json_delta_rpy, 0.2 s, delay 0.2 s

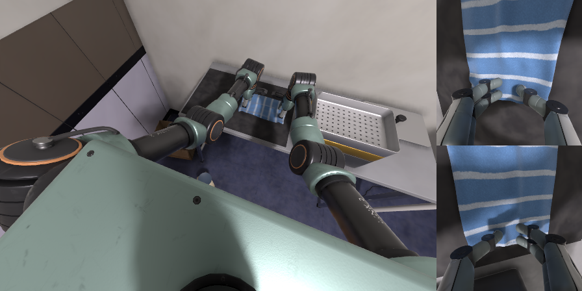R 706 -94 826, 25 0 -97, 97 0 25, 21, tips 0 -20 145, 12 19 147, -12 19 147. L 705 93 826, 26 0 -97, -97 -1 -26, 22, tips 0 20 146, 12 -20 147, -12 -19 147. Base. Camera 113 24 1427, 42 17 -89, 37 -93 0

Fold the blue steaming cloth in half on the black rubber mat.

{"right": {"position": {"x": -4.8, "y": -1.2, "z": -0.8}, "rotation": {"roll": 0.0, "pitch": 1.4, "yaw": 0.0}, "grip": 0.18, "thumb": {"thumb_x": 0.0, "thumb_y": -0.9, "thumb_z": 0.6}}, "left": {"position": {"x": -0.6, "y": -1.1, "z": -0.5}, "rotation": {"roll": 0.1, "pitch": 0.4, "yaw": -0.2}}}
